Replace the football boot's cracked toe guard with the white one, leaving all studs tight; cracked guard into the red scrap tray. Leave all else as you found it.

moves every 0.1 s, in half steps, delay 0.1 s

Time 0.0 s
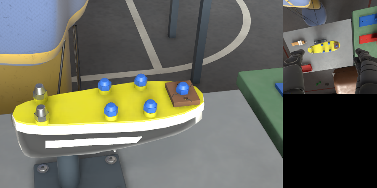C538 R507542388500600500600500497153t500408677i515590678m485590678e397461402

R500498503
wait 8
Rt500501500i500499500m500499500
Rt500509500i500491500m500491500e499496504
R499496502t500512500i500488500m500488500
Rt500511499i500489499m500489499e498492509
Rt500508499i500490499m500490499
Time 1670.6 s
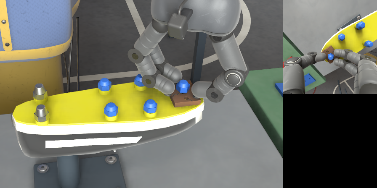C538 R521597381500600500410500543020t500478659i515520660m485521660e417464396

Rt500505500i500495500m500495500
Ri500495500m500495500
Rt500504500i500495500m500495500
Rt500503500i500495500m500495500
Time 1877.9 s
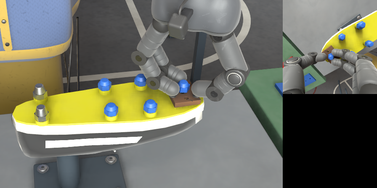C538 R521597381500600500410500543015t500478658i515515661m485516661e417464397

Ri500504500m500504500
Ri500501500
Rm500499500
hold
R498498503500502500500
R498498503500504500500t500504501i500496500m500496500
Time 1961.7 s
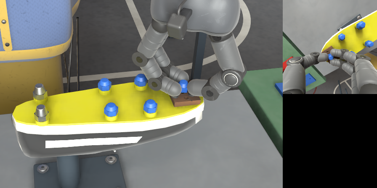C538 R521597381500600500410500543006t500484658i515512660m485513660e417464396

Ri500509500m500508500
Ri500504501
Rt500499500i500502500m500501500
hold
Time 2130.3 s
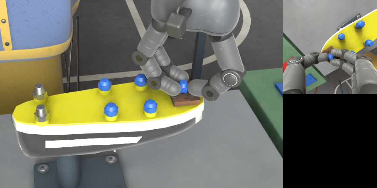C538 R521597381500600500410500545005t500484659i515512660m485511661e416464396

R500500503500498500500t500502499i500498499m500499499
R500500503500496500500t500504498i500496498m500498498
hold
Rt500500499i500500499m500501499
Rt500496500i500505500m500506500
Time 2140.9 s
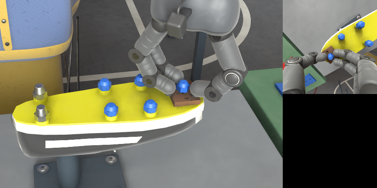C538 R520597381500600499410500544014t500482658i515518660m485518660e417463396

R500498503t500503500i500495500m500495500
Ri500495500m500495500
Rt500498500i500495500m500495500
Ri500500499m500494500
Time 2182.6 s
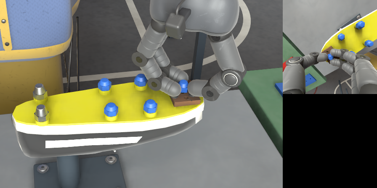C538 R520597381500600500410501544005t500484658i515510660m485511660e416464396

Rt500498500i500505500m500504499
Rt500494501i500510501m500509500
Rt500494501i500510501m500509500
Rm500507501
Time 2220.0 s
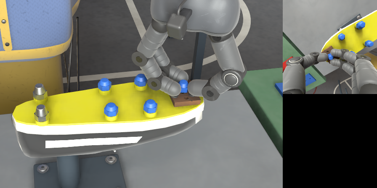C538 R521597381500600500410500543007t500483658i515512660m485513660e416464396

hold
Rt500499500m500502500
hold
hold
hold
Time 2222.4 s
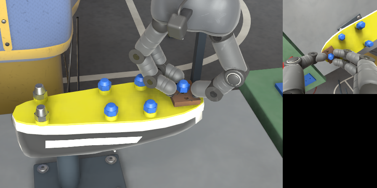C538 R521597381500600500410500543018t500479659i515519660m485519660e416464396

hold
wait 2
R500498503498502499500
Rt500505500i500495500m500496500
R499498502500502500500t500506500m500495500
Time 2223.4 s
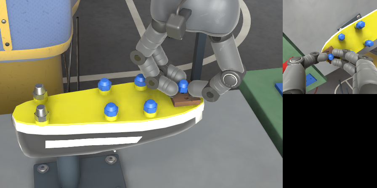C538 R521597380500600500410500545008t500484659i515514660m485515660e416464395

Ri500494500m500495500
Ri500499500m500495500
Rm500495500
Rt500502499i500498499m500499499
R502498501499498502500t500504498i500496498m500498498
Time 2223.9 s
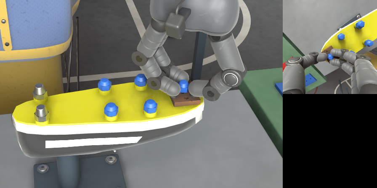C538 R520597381500600500410500544007t500482659i515511661m485511661e416464395

R502498501499496502500t500505498
Rt500501499i500499499m500500499
Rt500497500i500506499m500506499
Rt500494501i500509500m500509500
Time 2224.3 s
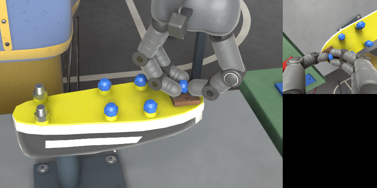C538 R521597381500600500410500543006t500483658i515512660m485513660e417464396

Rt500494501i500509500m500509500
hold
Rm500502500
hold
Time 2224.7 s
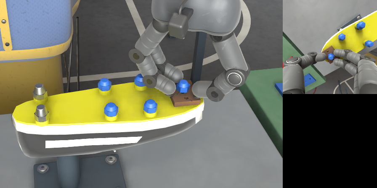C538 R521597381500600500410500543021t500478659i515521660m485521660e417464396

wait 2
R499498502500502500500
R499498502500504500500t500506500i500495500m500496500
R499498502500504500500m500495500
Rt500506500i500495500m500495500
Rt500504500i500495500m500495500
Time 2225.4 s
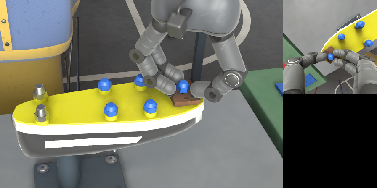C538 R521597380500600500411500545014t500482659i515518660m485518660e417464396

Rt500503500i500495500m500495500
Rt500498500i500495500m500495500
Ri500494500m500495500
Rt500498499i500499499m500494499
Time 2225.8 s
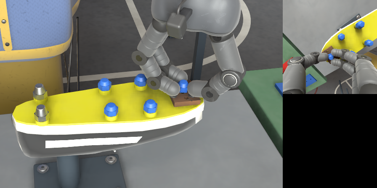C538 R521597380500600500411500545006t500484659i515512661m485513661e417464396

Rt500501499i500499499m500497499
R500500503500498500500t500503499i500498499
R502498501500496500500t500505498i500496498m500498498
Rt500504498i500497498
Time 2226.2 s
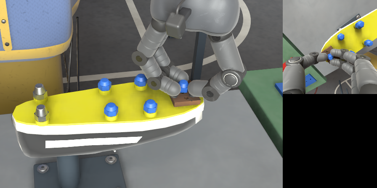C538 R520597381500600500410500544005t500483659i515510660m485511661e417464396

Rt500500499i500499500m500499500
Rt500498500i500502500m500501500
Rt500496500i500503500m500502500
Rt500495500i500504500m500503500
Rt500495500i500505500m500504500
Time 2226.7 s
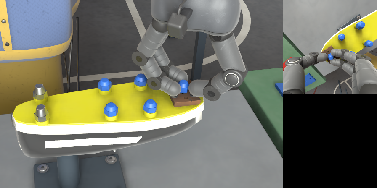C538 R521597381500600500410500543010t500481658i515513660m485513661e417464396

Rt500496500i500510500m500509500
Rt500499500i500507500m500509499
Rm500505499
Ri500501500m500501500
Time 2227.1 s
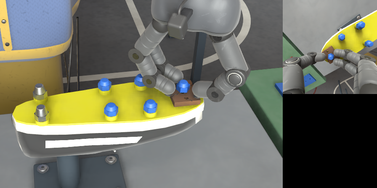C538 R521597381500600500410500543021t500478658i515521660m485521660e417464396

hold
Rm500499500
hold
R498498503500502500500t500504500i500496500m500496500
Rt500505500i500495500m500495500
Ri500495500m500495500
R500498503t500503500i500495500m500495500
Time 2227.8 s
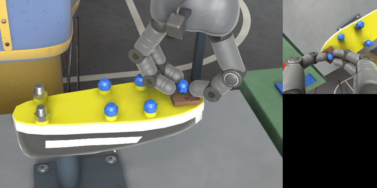C538 R520597381500600500410500544012t500482658i515517660m485517660e416464396

Rt500503500i500495500m500495500
Rt500503500i500495500m500495500
Rt500498500i500495500m500495500
Ri500495500m500495500
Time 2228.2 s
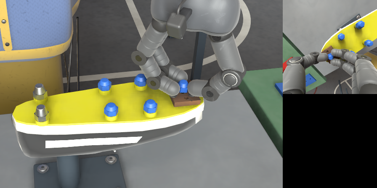C538 R520597381500600500410500544006t500483659i515511661m485511660e417464396

Rt500500499i500499500m500499500
Rt500503499i500499499m500499499
R502500501500498500500t500505498i500498498m500498498
hold
Rt500500499i500499500m500499500
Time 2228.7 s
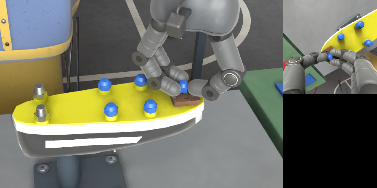C538 R520597381500600500410500543004t500484658i515510660m485510660e417464396

Rt500497501i500501501m500501501
Rt500496501i500503501m500503501
Rt500495500i500504500m500504500
Rt500495500i500505500m500505500
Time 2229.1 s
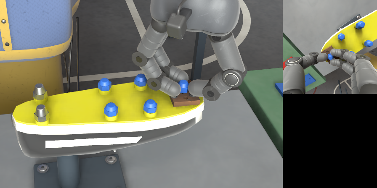C538 R520597381500600500410500543009t500481658i515511661m485512661e417464396

Rt500496500i500511500m500510500
Rt500499501i500511500m500510500
Rt500501500i500509499m500509499
Rt500501500i500504499
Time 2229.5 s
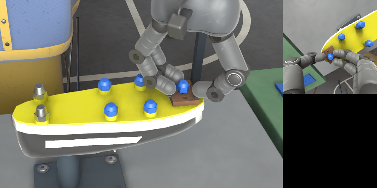C538 R520597381500600500410500543021t500477658i515520660m485520660e417464396

Rt500501500i500499500m500499500
Ri500497500
R500496500m500496500
R500496500498502499500t500504500i500497500m500497500
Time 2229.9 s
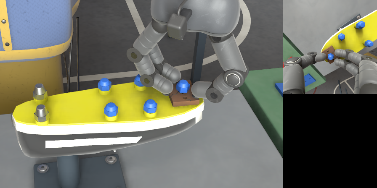C538 R520597381500600500410500543022t500478658i515522660m485522660e417464396

Ri500496500m500495500
R500498503500502500500i500496500
Rt500503500i500496500m500495500
Rt500503500i500496500m500495500
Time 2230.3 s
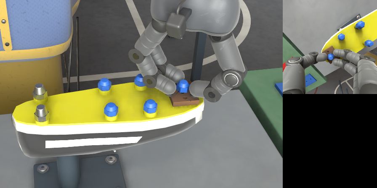C538 R521597380500600500410500545013t500482659i515517660m485517660e417464396

Rt500503500i500496500m500495500
Rt500503500i500496500m500495500
Rt500504500i500496500m500495500
Rt500499500i500496501m500495500
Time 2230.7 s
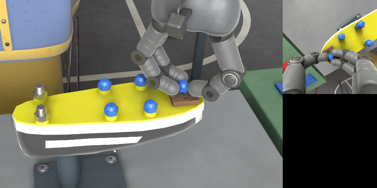C538 R521597381500600500410500545006t500485659i515513660m485512661e417464396

R499498502500498500500i500495500m500494499
Rt500502498i500500499m500498498
R499498502500498500500i500500499m500499499
Rt500501500i500501500m500501500
Rt500499501i500501501m500501501
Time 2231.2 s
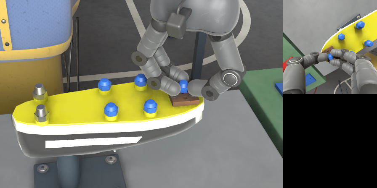C538 R520597381500600500410500543005t500484659i515511660m485511660e416464396

Rt500497500i500503500m500502500
Rt500496500i500504500m500504500
Rt500495500i500505500m500505500
Rt500496500i500507500m500510500
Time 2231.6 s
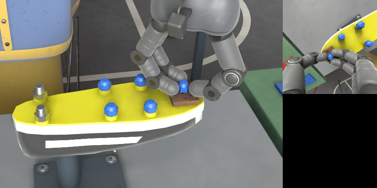C538 R520597381500600500410500543013t500480659i515515660m485515661e416464396

R500498503m500507500
Rm500504500
Rm500500499
hold
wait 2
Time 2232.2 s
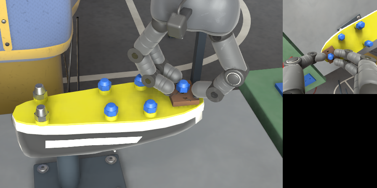C538 R520597381500600500410500543021t500478659i515521660m485521660e416464396

R500498503500502500500t500505500i500496500m500496500
R500498503500504500500t500506500i500495500m500495500
Ri500495500m500495500
R502498501t500504500i500495500m500495500
Rt500503500i500495500m500495500
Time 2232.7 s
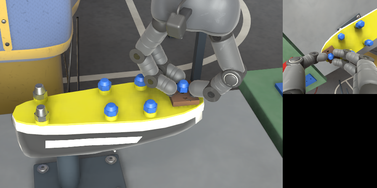C538 R521597381500600500411500545011t500483659i515516660m485516660e417464396

Rt500503500i500495500m500495500
Rt500499500i500499500m500495500
Rt500499499m500495499
Rt500501499i500499499m500499499e502498504
R500498503500498500500t500503498i500497498
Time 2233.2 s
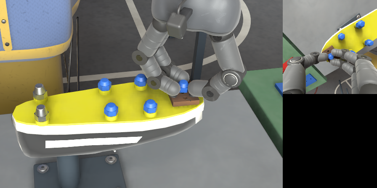C538 R521597381500600500411500545006t500484659i515513661m485511661e417464396

R500498503500496500500t500505498i500496498m500498498
Rt500503499i500497499m500498499
Rt500501500i500499500m500499500
Rt500498500i500501500m500501500
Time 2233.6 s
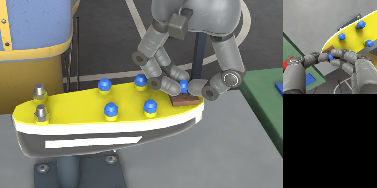C538 R521597381500600500410500543005t500485659i515513660m485512660e417464397

Rt500497500i500503500m500502500
Rt500495500i500504500m500504500
Rt500495500i500505500m500505500
Rt500495500i500507500m500508500
Ri500505500m500506500
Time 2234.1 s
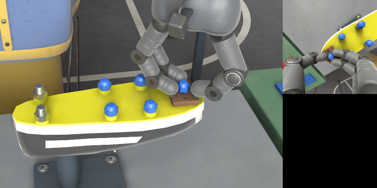C538 R521597381500600500410500543016t500479659i515518660m485517660e417464397

Rt500499500
Rm500501500
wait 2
R499498502i500499500
R497498500500502500500t500505500i500495500m500496500
Rm500495500
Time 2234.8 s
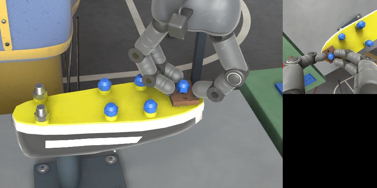C538 R521597381500600500410500543021t500478659i515521660m485521660e417464397

Rt500505500i500495500m500495500
Rt500503500i500494500m500495500
Rt500503500i500495500m500495500
Rt500499500i500494500m500495500
